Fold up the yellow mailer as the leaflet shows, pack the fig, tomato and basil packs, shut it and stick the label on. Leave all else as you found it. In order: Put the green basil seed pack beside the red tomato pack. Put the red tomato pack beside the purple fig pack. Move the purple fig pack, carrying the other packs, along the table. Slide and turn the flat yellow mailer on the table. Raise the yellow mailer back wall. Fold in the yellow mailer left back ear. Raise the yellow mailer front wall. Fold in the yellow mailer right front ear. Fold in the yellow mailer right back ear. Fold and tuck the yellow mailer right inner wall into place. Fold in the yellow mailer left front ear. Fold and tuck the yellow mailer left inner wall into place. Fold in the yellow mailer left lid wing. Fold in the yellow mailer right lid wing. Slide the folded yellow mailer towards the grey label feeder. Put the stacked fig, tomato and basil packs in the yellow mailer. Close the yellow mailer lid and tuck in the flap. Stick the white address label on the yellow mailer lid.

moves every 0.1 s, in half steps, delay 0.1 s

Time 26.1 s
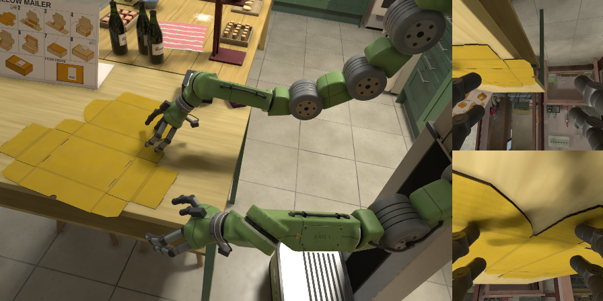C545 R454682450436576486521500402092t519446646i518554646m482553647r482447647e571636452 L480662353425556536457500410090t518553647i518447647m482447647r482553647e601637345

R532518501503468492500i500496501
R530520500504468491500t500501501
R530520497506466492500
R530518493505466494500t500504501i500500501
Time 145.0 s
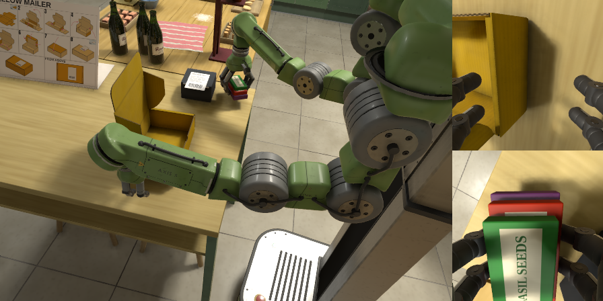C545 R523673519500600500406500465052t519465646i518533646m482533646r482465647e578629467 L457668396506587549488550414090t518553647i518447647m482447647r482553647e530623356

R470440467500512500500
R454458448500518500500
R442478437498522499500e472482487
R436488432500526500500
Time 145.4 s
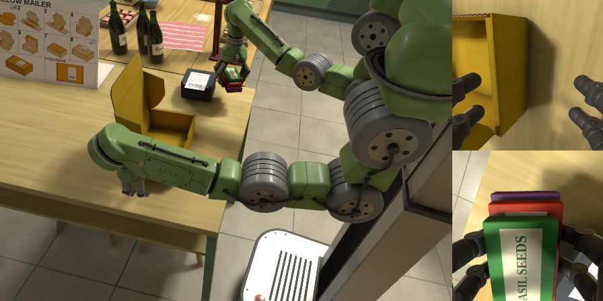C545 R515663511500600500403500475052t519465646i518533646m482533646r482465647e575620466 L457668396506587549488550414090t518553647i518447647m482447647r482553647e530623356

R437490430500526500500
R437490430499526502500
R437490430499524502500
R437490430499524502500
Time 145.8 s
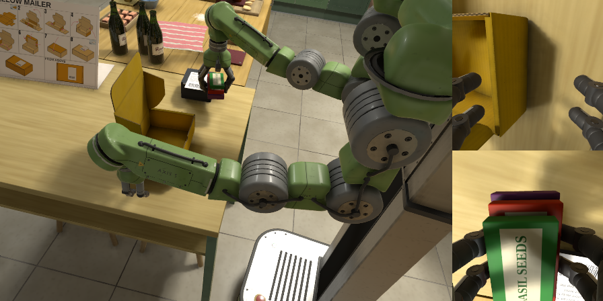C545 R501661496500600500400500494052t519465646i518533646m482533646r482465647e569617462 L457668396506587549488550414090t518553647i518447647m482447647r482553647e530623356

R440490427499524502500
R450492423500520500500
R460494417500514500500
R472494411500508503500e484498471
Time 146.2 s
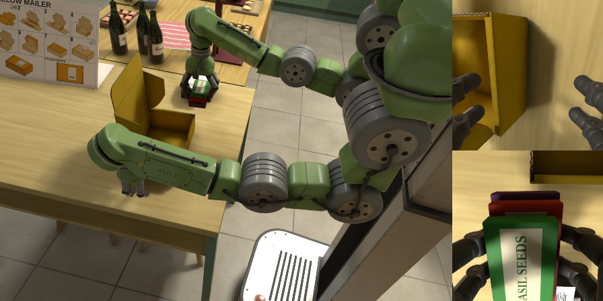C545 R488660480501600500401501510052t519465646i518533646m482533646r482465647e561612458 L457668396506587549488550414090t518553647i518447647m482447647r482553647e530623356

R483496410e492502467
R490496407e495498466
R490496407e491496468
R486498409 L503500500
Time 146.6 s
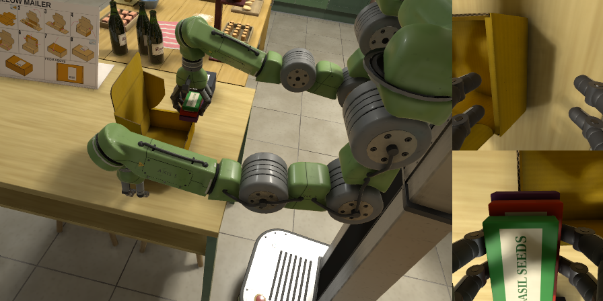C545 R484659460500600501401500513052t519465646i518533646m482533646r482465647e559612451 L457668395506587549488550414090t518553647i518447647m482447647r482553647e530623356

R479500414
R461502436
R441504458
R429504474
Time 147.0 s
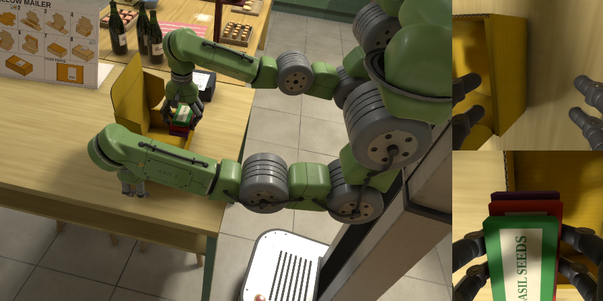C545 R477660444500600501401500513052t519465646i518533646m482533646r482465647e555610444 L457668395506587549488550414090t518553647i518447647m482447647r482553647e530623356

R429504484
R455502494499500502500
hold
hold
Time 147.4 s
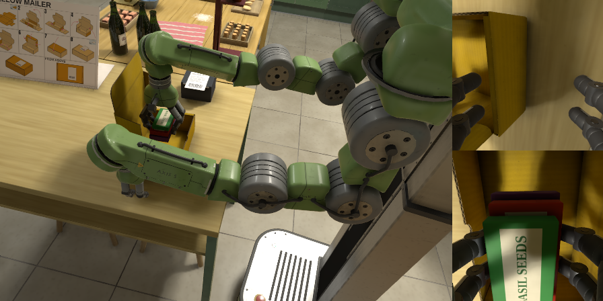C545 R464662440501600500401501513052t519465646i518533646m482533646r482465647e542606443 L457668395506587549488550414090t518553647i518447647m482447647r482553647e530623356

R505494504
hold
hold
R500498503
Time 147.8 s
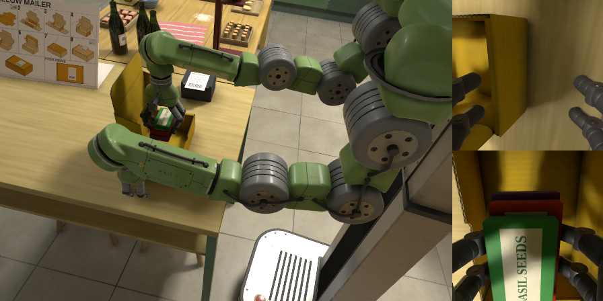C545 R465661440500600500401500513052t519465646i518533646m482533646r482465647e542606443 L457668395506587549488550414090t518553647i518447647m482447647r482553647e530623356

R501498506
R502498504
hold
hold
R503526500
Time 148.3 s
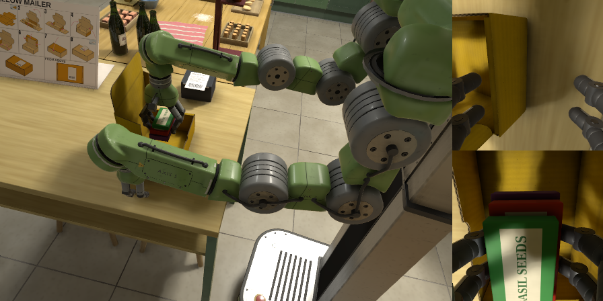C545 R464662441500600500401500513052t519465646i518533646m482533646r482465647e542606443 L457668395506587550488550414090t518553647i518447647m482447647r482553647e530623356

R502554501
R502566501
R502560501
R503554500
